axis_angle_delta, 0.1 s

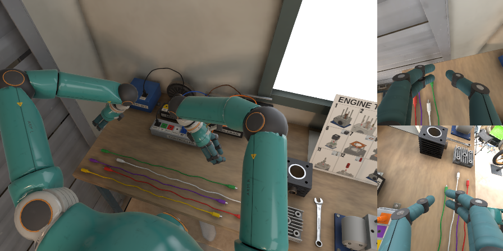R 461 -71 935, -5 -62 -79, -95 -22 23, 20, tips 0 -19 145, 12 18 147, -12 18 147. L 458 398 931, -6 61 -79, 96 -19 -21, 20, tips 0 20 145, 12 -18 147, -12 -18 146. Base. Camera 5 -138 1685, 57 22 -79, 34 -94 -2

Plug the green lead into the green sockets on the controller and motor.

right position: -1.3 -3.1 -2.2; rotation: -0.90 0.30 0.32 9.5; gripper: 2.0; thumb: 0.0 0.0 0.0; index: 0.0 0.0 0.0; middle: 0.0 0.0 0.0
left position: -2.3 0.2 -2.3; rotation: 0.87 0.37 -0.32 9.4; gripper: 2.0; index: 0.0 0.0 0.0; middle: 0.0 0.0 0.0
base: 0.0 0.0 0.0
